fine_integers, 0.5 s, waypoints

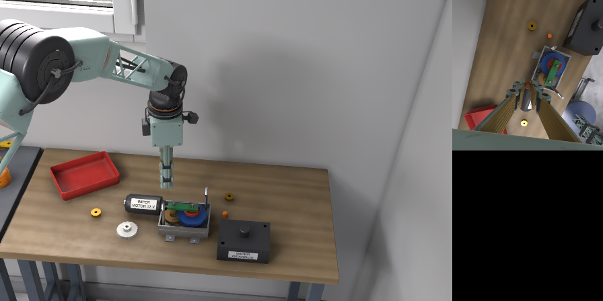R 874 -417 114, -2 1 -100, -98 -21 2, 15. Camera -290 -601 1237, 76 1 -65, 6 -100 5
87427,-41737,11425,24376,-19695,-277,1457

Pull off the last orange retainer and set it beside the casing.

94089,-38873,4574,24445,-19744,-25,0
